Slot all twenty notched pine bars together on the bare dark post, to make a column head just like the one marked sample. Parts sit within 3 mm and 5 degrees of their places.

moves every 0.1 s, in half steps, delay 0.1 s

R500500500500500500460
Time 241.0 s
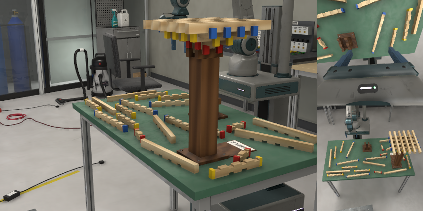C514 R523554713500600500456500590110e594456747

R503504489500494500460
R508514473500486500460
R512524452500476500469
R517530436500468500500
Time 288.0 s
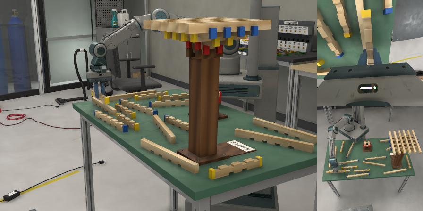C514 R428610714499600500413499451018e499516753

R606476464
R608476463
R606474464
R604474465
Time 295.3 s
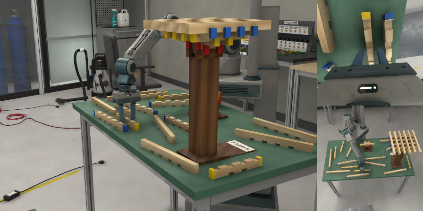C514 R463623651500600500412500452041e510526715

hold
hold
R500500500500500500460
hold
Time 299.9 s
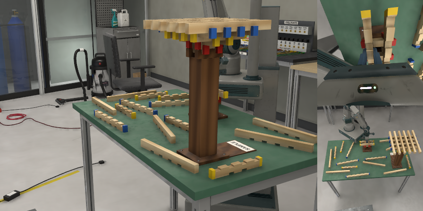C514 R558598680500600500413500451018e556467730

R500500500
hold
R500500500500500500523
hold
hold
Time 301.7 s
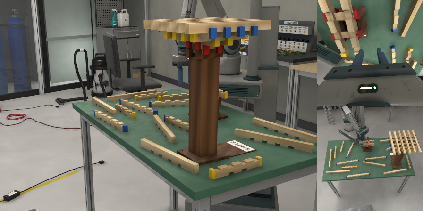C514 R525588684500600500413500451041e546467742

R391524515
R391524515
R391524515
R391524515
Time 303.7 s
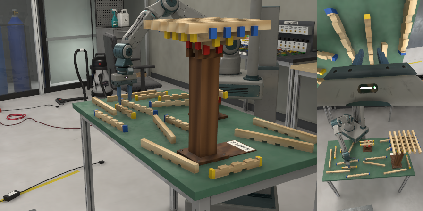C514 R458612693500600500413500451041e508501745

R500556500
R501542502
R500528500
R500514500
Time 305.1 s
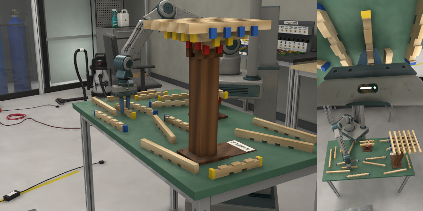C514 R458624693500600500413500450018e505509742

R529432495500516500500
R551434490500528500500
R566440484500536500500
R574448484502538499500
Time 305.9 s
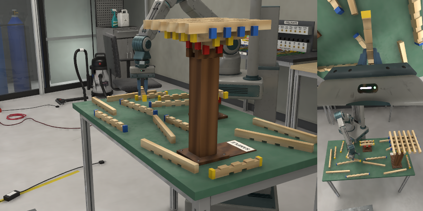C514 R481601688500600500400500490018e522486740

R578460484502538499500
R578460484501538497500
R580460483501538497500
R580462483500538500500
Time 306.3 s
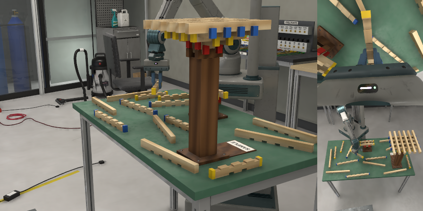C514 R497592684500600500402500519018e534476738

R582464482500538500500
R584468483499538498500
R586474482501538497500
R591480482502538499500
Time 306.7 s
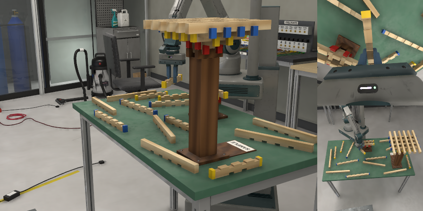C514 R515585681500600500411500545018e548468737

R594484480500538500500
R596488479500538500500
R597494480499538498500
R598502480499538498500
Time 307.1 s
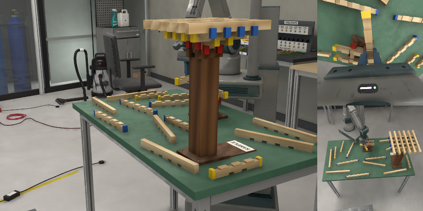C514 R534582676500600500427500568018e559464736

R597508480499538498500
R588514481500536500500
R559524488500528500500
R533528493499516498500
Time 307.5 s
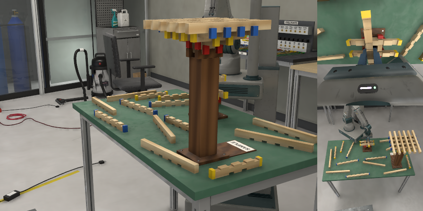C514 R553584672499600500447500585018e567462733

R512520498499508498500
hold
R500500500500500500500
hold
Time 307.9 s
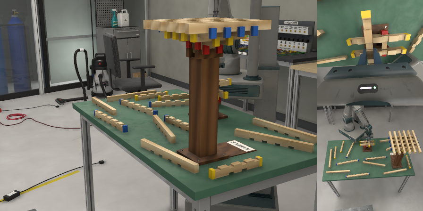C514 R556588671500600500452500588018e568464730

hold
R498502501
R496506500500498500500
R496510500
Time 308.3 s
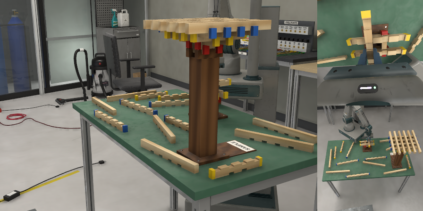C514 R556588671500600500452500587018e567464730

R497514499
R500516500
R500516500
R501514502
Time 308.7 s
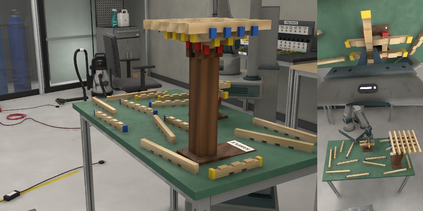C514 R555591671500600500451500587018e566465728

R501512502
R501510502
R501508502
hold
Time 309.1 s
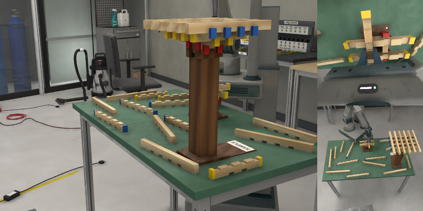C514 R555594672500600500451500587018e565466726

hold
hold
R500500500500500500523
hold
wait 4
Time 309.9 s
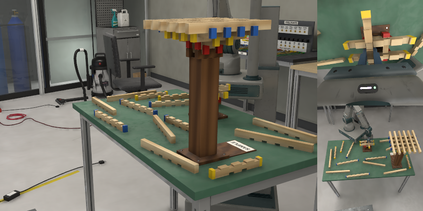C514 R555594672500600500451500587018e565466726

hold
hold
R500486500
R501460502
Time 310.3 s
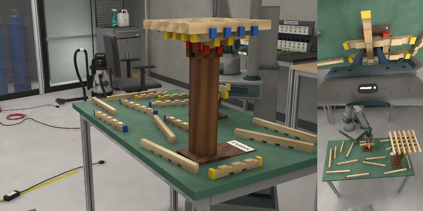C514 R555594672500600500451500587041e565466726

R490440515
R472436541
R452454566
R441484583
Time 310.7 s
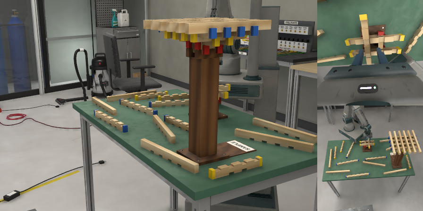C514 R553583675500600499451500587041e568461735

R436510591
R432522593
R432524593
R434524592501500502500
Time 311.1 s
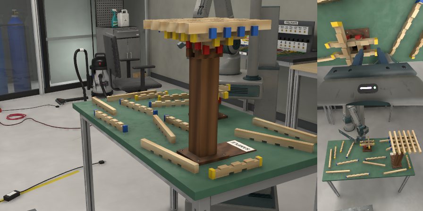C514 R540583693500600499451501587041e569459745

R434524592
R435524593
R435526593
R434526592
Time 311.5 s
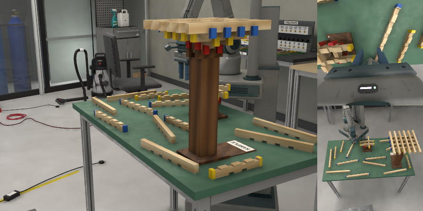C514 R526588713500600499451501587041e564459750

R434524592
R432524593
R434524592
R434526592
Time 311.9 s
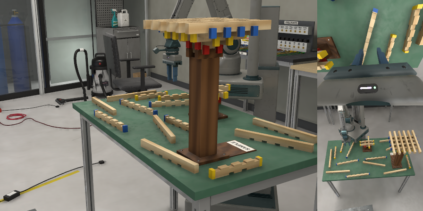C514 R512594732500600499451501587041e555461754

R434526592
R432524593
R436528591
R438534590
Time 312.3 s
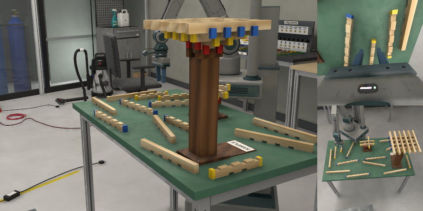C514 R499599751500600499451501587041e544465762

R450538574
R465538549
R483528523
R493514508
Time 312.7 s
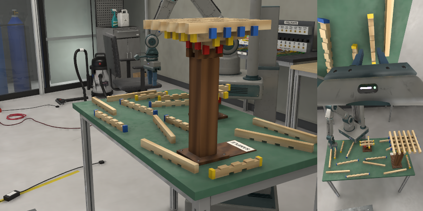C514 R488607767500600499451501587041e533472770

hold
hold
hold
hold
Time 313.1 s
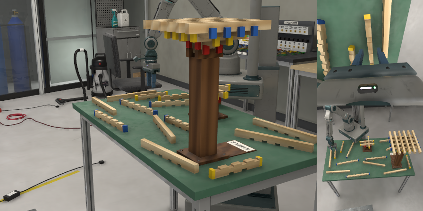C514 R487609768500600500451500587041e531473770

R500524500
R499548498
R499560498
R500554500
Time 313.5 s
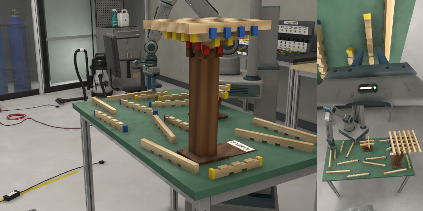C514 R487615767500600500451500587041e527476770

R503542501
R500528500
R500514500
hold
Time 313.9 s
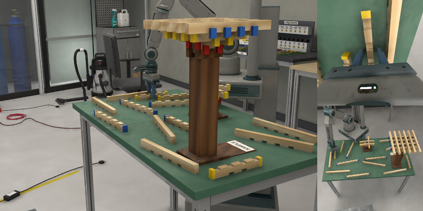C514 R487623767500600500451500587041e521482770

hold
R500500500500500500460
hold
hold
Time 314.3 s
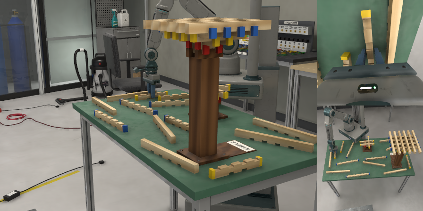C514 R487623768500600500451500587018e520483770

hold
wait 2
R501474497
R501450490
R510434465
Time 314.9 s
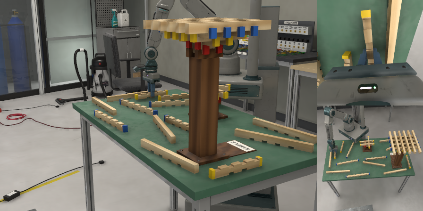C514 R487620767500600500451500587018e521482770

R517436436
R523444414
R528456407
R533464404
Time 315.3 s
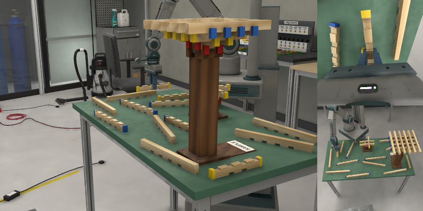C514 R491608753500600500451500587018e532472763

R538466403
R543466405
R547468407
R551468410
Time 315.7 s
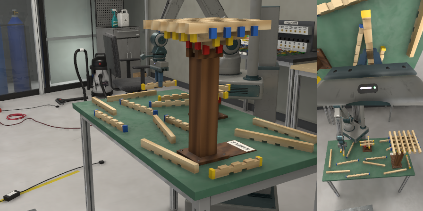C514 R499600733500600500451500587018e541468752

R554466413
R560466414
R563466417
R566468422
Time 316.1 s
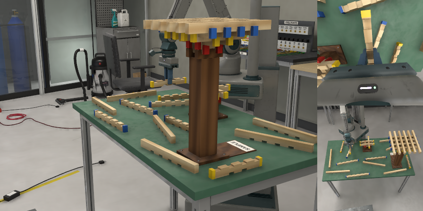C514 R511594715500600500451500587018e552464746

R570468424
R575468429
R578470431
R582474434499502498500
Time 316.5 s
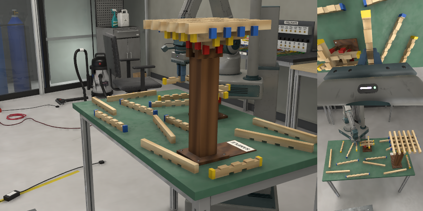C514 R526587699499600500451500587018e562461743

R586478436
R587492442
R582506450
R558524465
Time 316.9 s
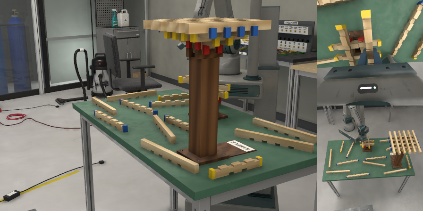C514 R544584686500600500452500588018e569460741

R531532482
R510524494
hold
R498500501500500500500
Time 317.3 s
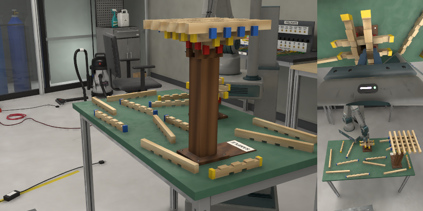C514 R550589682500600500452500588018e568461735

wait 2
R500498500
R500502500
R500508500498498501500
R500512500
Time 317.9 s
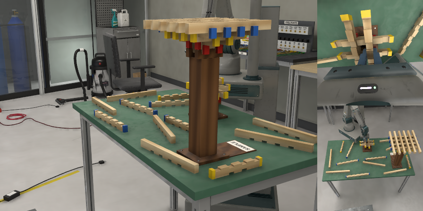C514 R549589682500600500452500588018e568462735

R500514500
R500516500
R501516502
R501512502
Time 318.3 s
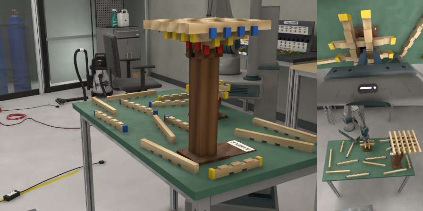C514 R549592682500600499451500587018e567463733

R501508502
hold
R500502500
hold
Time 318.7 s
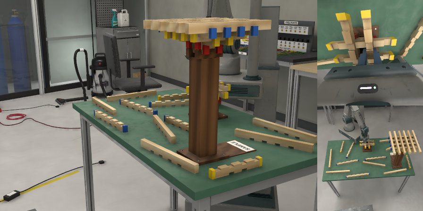C514 R550594682500600499451501587018e566463732

hold
hold
R500500500500500500523
hold
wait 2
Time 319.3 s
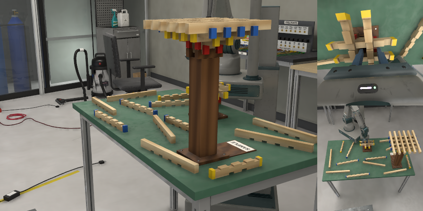C514 R550594682500600499451500587041e566463731

R501486502
R501462502
R490442510
R471434530500504500500
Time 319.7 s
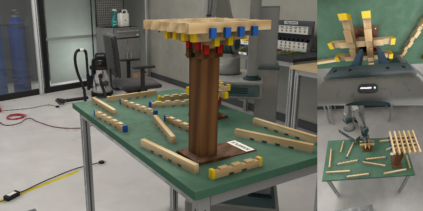C514 R550591682500600499451500587041e568462734

R450452551
R438484569502504499500
R431512577502506499500
R431524582501506502500
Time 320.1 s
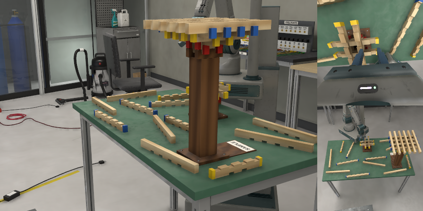C514 R541581692500600499453500588041e571458745

R438530585501506502500
R440532586500506500500
R443534587500506500500
R447534589501506502500
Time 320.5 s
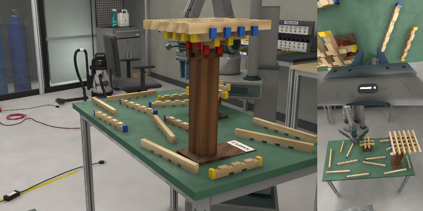C514 R527587709500600499457501590041e566459748

R453532593501506502500
R456532593502506499500
R458534597502506499500
R459534596501506502500
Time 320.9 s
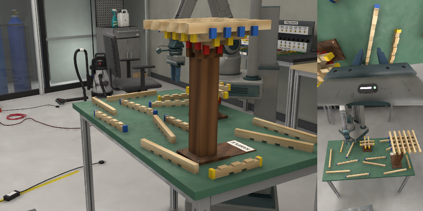C514 R517594729500600500461500592041e558460751

R466536595501506502500
R472542593
R478544576500504500500
R486540549
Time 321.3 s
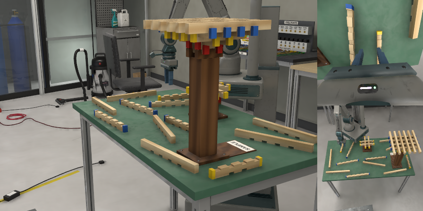C514 R510602749500600500464500593041e547464757

R493528524
R498514508
hold
hold
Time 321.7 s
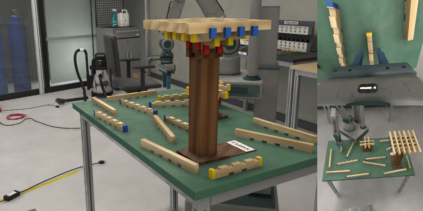C514 R508608756500600500465500594041e540468761

R500524500500502500500
R498550501
R497562499
R499556498
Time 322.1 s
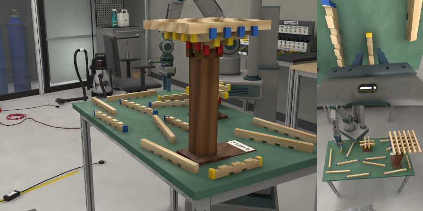C514 R508613756500600500466500594041e535471760

R502542499
R500528500
hold
R501504502
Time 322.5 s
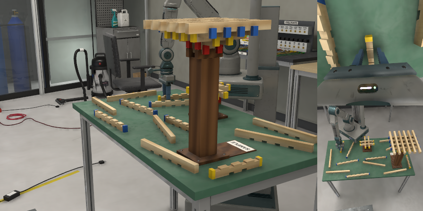C514 R508623755500600500466500594041e526478758

hold
R500500500500500500460
hold
hold
